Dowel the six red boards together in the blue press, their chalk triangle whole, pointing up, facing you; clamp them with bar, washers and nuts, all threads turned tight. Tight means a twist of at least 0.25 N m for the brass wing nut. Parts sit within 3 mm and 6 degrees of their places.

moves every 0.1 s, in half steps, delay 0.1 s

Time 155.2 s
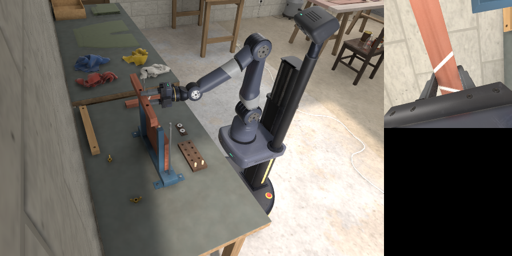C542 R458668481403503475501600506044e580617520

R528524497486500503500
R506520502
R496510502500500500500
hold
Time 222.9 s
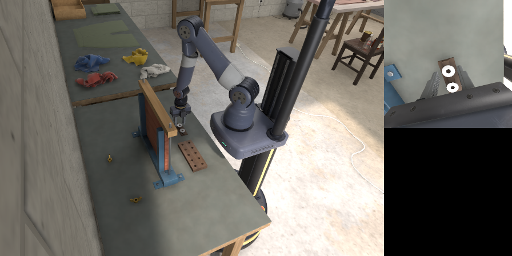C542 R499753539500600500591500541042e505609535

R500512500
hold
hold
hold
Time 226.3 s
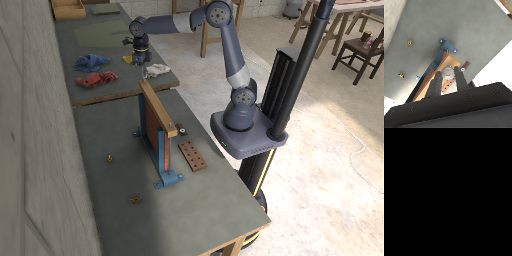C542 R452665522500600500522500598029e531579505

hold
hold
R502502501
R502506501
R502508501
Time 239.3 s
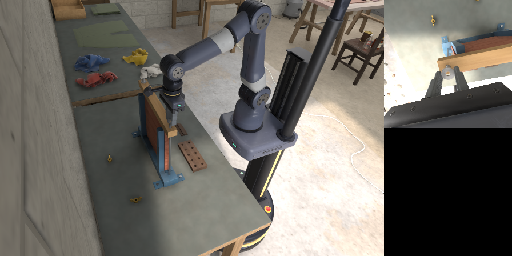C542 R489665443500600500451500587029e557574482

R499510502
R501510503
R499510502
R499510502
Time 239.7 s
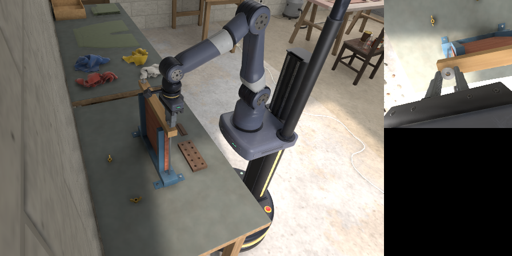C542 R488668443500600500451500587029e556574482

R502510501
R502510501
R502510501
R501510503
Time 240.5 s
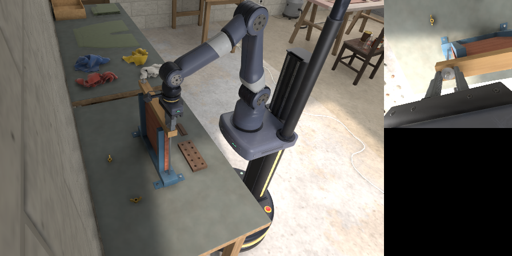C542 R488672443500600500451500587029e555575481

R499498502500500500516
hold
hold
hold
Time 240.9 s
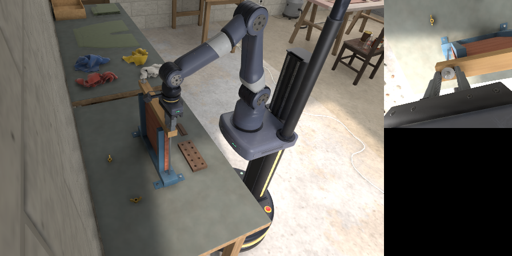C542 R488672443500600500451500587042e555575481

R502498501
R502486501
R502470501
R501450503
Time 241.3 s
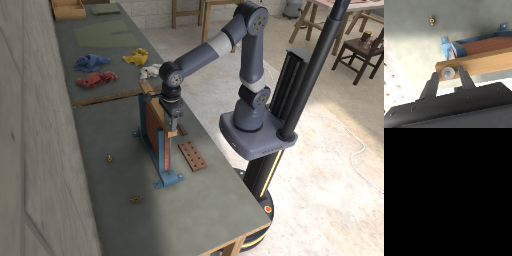C542 R488670443500600500451500587045e556574481

R501436503
R501444503
R502462501
R502480501
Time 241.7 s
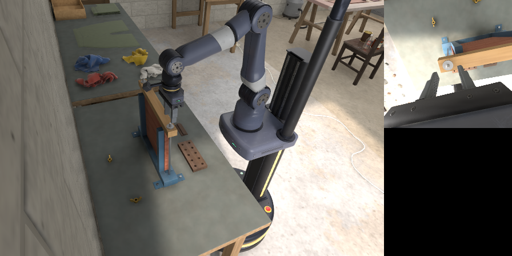C542 R488658443500600500451500587045e559573484

hold
hold
hold
B504499500
B516496500
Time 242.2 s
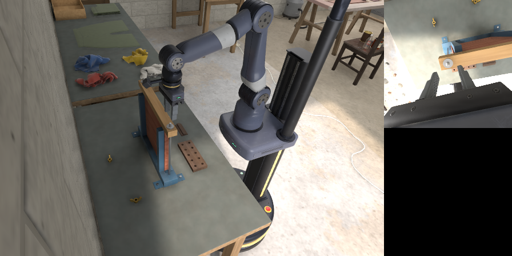C542 R488657443500600500451500587045e559573484

B532493500
B544491500
B547490500
B541491500
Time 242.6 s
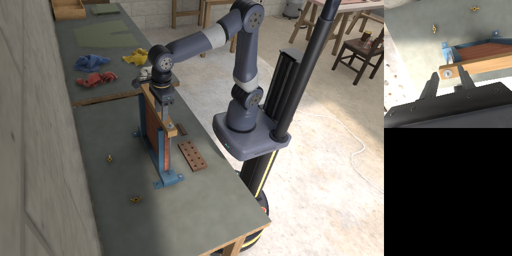C542 R473657440500600500451500587045e542573480

B529494499
B513497499
hold
hold
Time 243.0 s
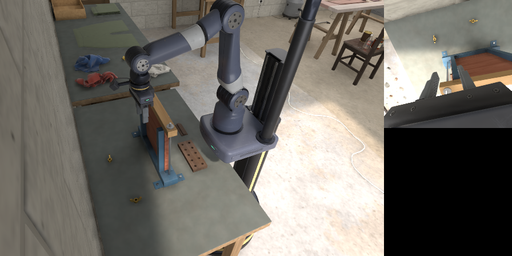C542 R463657438500600500452500587045e535573479

hold
hold
hold
hold
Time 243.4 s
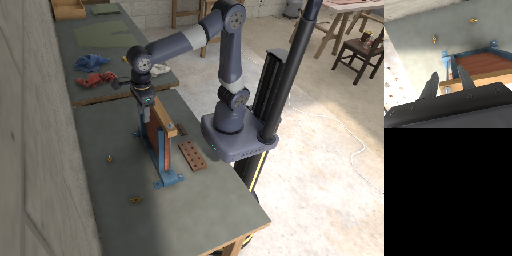C542 R463657438500600500452500587045e535573478

R498514496500502500493
R495532490501502498500
R489560481502504497500
R485586471501506498500
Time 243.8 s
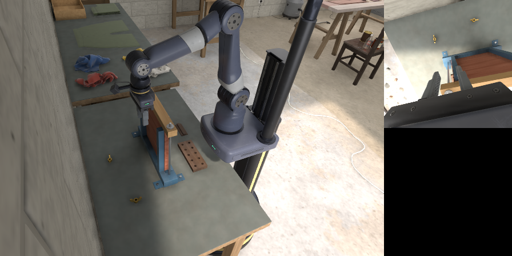C542 R462664435501600501453500588038e530575475

R484604466501508498500
R484616463501508498500
R484618463501510498500
R486618462500510500500
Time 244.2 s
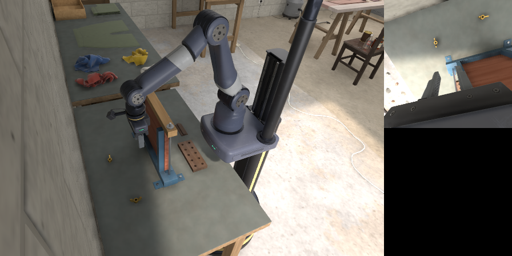C542 R459689427503600502459499591038e517583465

R486620462499508502500
R487618465499508502500
R489618466499510502500
R491620466496510502500
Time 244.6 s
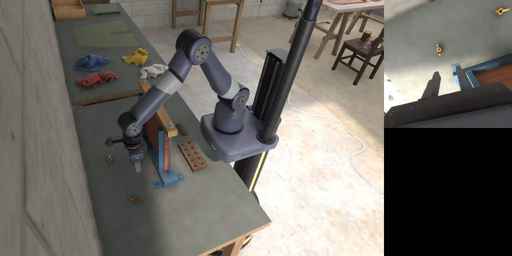C542 R456716419503600503466499594038e504596453

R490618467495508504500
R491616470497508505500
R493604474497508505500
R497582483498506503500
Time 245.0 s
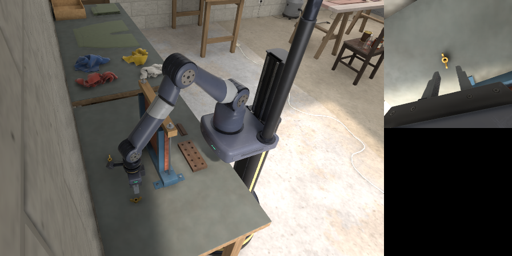C542 R454741413501600501471500596038e495613443

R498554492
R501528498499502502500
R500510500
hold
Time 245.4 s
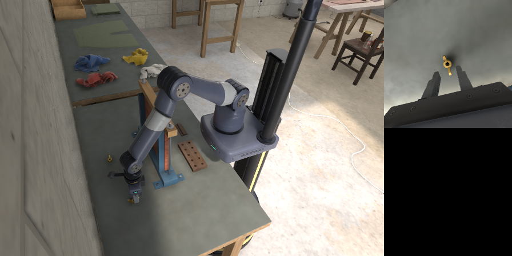C542 R454749411500600500473500596038e492619441

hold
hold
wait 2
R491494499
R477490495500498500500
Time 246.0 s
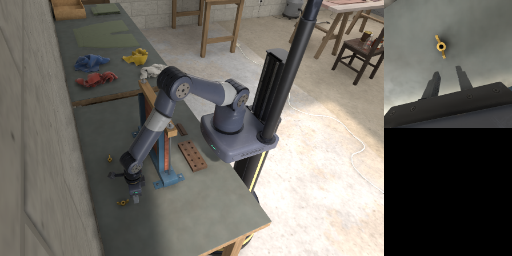C542 R454749411500600500473500596038e492619441

R461486491
R450484489500498500500
R453492488500496500500
R463504490
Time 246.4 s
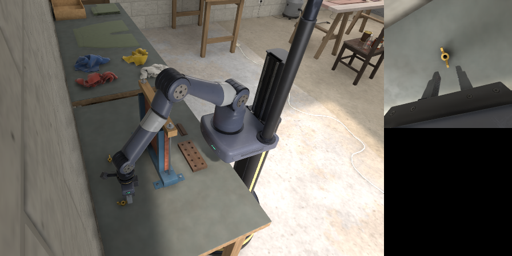C542 R445746409500600500472500596038e489623441

R479510496
R493512500
R501508503
hold
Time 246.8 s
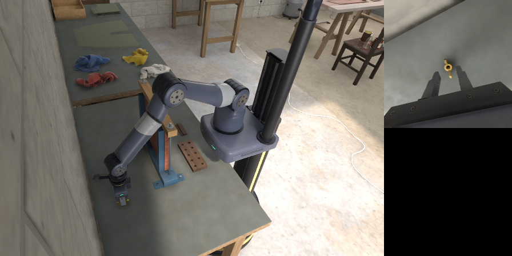C542 R441749408500600500471500596038e488627441

hold
R502498501
hold
hold
hold
R502498501
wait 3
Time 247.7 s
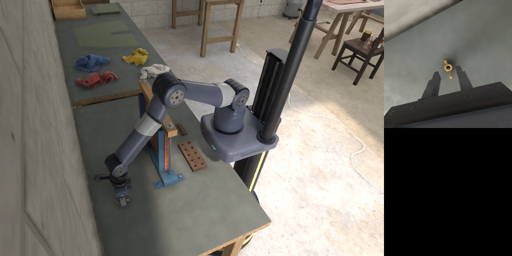C542 R441749408500600500471500596038e488627441

R501504503
R501512503
R499524502
R499530502
R499528502
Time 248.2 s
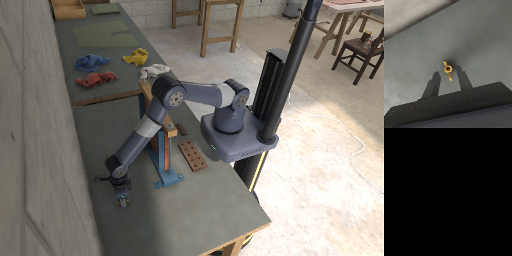C542 R441753408500600500471500596038e487631440

R501520503
R501508503
hold
hold
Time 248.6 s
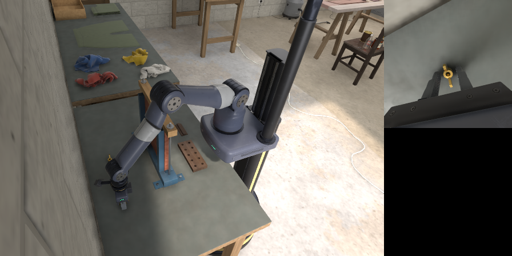C542 R441757408500600500471500596038e486633440

R502498501499500502462
hold
hold
hold
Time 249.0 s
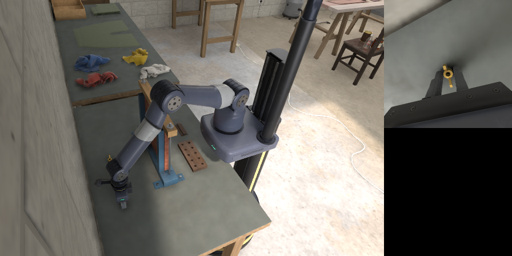C542 R441757408499600500471500596020e486632440

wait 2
R501498503
R501494503
R501488503
R502476501
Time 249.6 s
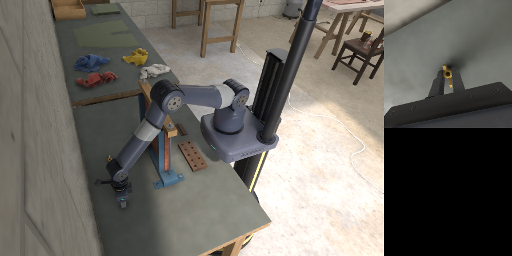C542 R441756408499600500471500596019e486632440

R502464501498498499500
R507446504499492497500
R514430512501486498500
R527410518501476498500
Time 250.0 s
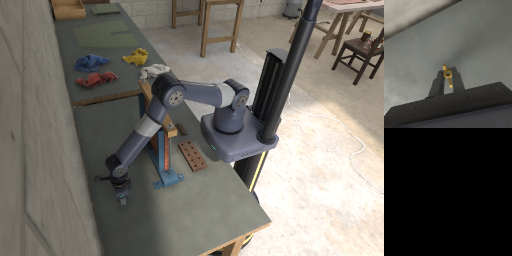C542 R442747408500600500467500594019e489623442

R538396525502466497500
R547390531502462497500
R552386534502460497500
R555384533501458496500
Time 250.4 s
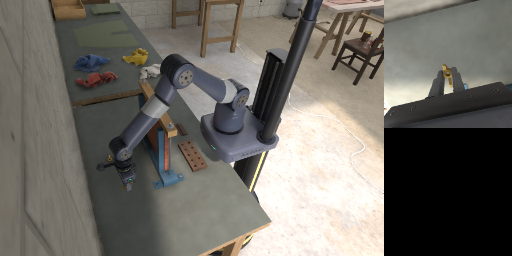C542 R450725414501600501444500583019e500602449

R554386535499458497500
R555388536499460497500
R559390538501460498500
R560388539500458500500
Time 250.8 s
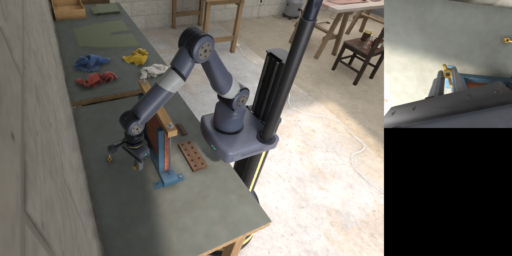C542 R461701421502600501422501563019e515585461

R559390541497458501500
R563392543497458501500
R563398546497460501500
R566406553499458502500
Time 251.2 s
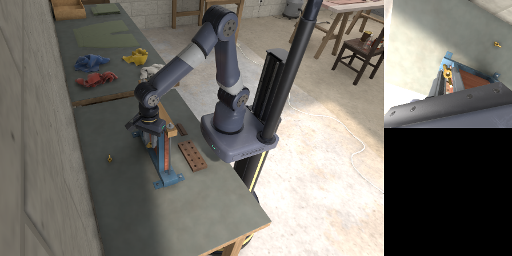C542 R474677429501600499406501535019e536573475

R565422557501456503500
R558448554502462501500
R544474546503470499500
R523498527503482499500
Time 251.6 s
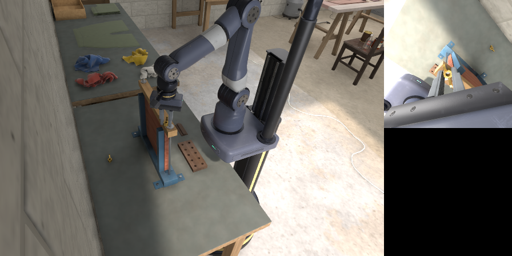C542 R487663441499600499400499507019e552570488

R505510510
hold
R499502502
R500500500
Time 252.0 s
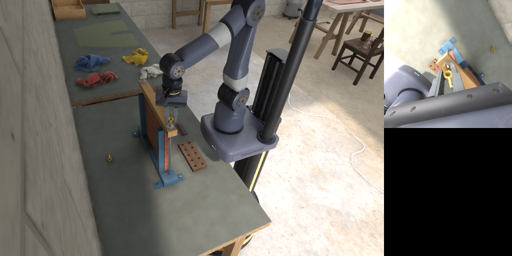C542 R489664443499600500400499502019e553570488

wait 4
R499500502
hold
hold
hold
R499502502
R499504502
R499508502
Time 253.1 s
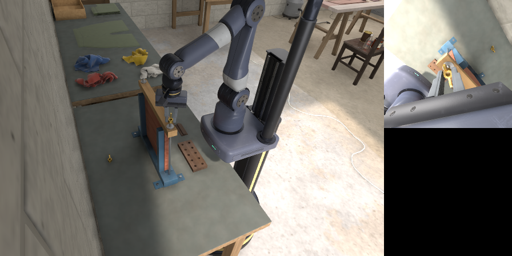C542 R489664443499600500400499502019e552570488

R499510502
R499510502
R499510502
R499510502
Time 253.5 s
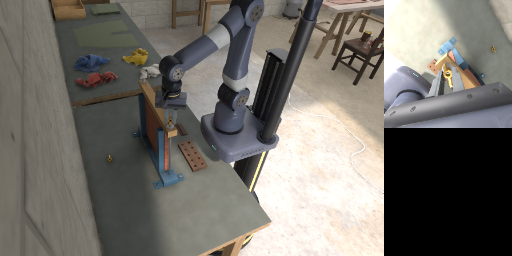C542 R488667443500600500400500502019e551570487

R501510503
R501508503
hold
hold
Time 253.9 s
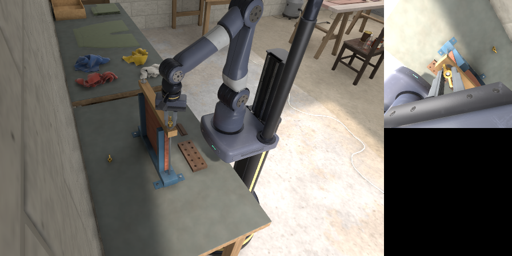C542 R488668443500600500400500502019e550570487

R501500503500542500500
R501500503500586500500
R501500503500602500500
R501500503498600499500
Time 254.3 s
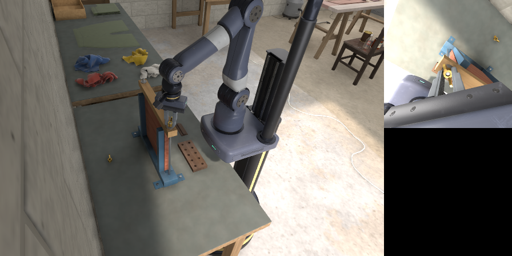C542 R488668443500600500409500541019e550570487

R499500502498602499500
R499500502500602500500
R499500502500604500500
R499500502500604500500
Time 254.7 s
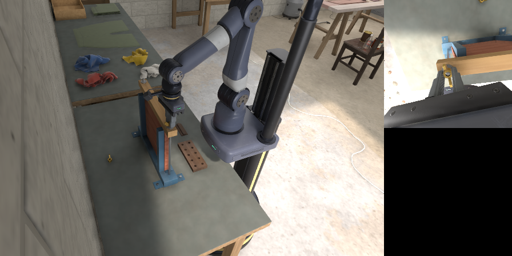C542 R488668443500600500462500593019e550570486

R499500502499604502500
R499500502499604502500
R499500502498604499500
R499500502498602499500
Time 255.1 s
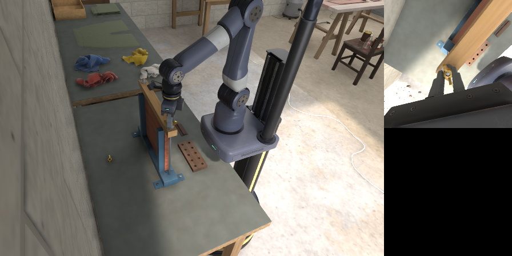C542 R488668443500600500538500593019e550570486

R499500502499602502500
R499500502499602502500
R499500502499602502500
R499500502499594502500
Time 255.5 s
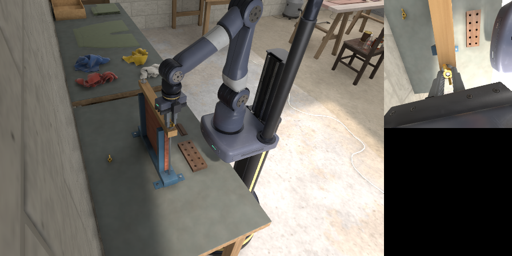C542 R488669443500600500592500540019e550570486

R499500502499560502500
hold
hold
R499500502500500500500
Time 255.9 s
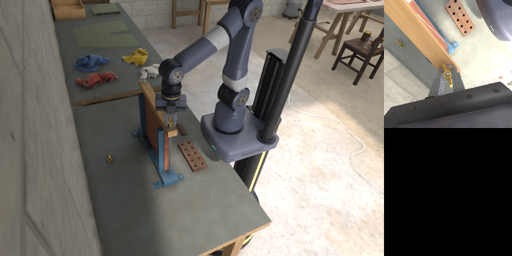C542 R488669443500600500600500505019e550570486

hold
hold
R499500502500500500539
R499498502
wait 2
